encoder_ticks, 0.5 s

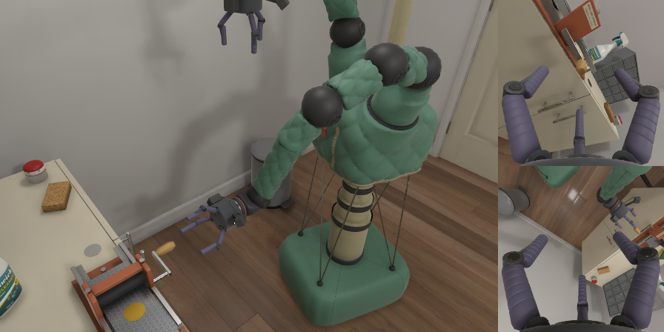R joints -35 26 9 74 -17 83 38, 493 41 443, 0 0 -100, 0 100 0, 102. L joints 12 67 32 65 6 -80 -111, 736 251 34, 95 32 -1, 1 0 100, 102. Torso joints 257. Camera 830 969 782, -28 -75 -59, -94 35 -1
1652,2340,2151,2889,1860,2996,2486,102,2189,2805,2415,2788,2112,1137,786,102,257

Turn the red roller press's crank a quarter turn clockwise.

1652,2340,2151,2889,1860,2996,2486,102,2189,2804,2420,2791,2109,1123,786,102,257
